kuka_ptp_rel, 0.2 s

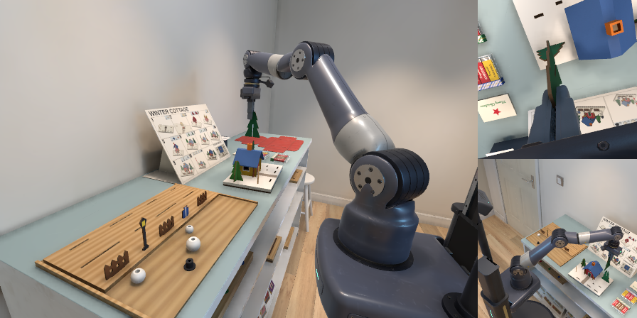R joints 49 53 27 1 100 -44, 464 -455 236, 1 1 -100, 8 100 1, 2. Torso joints 490. Base. Camera 244 523 356, 25 -92 -30, -96 -27 3

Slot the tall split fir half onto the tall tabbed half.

PTP_REL {A1 0.64, A2 0.90, A3 -0.18, A4 -0.10, A5 -0.65, A6 -1.70}
GRIP(0.4)
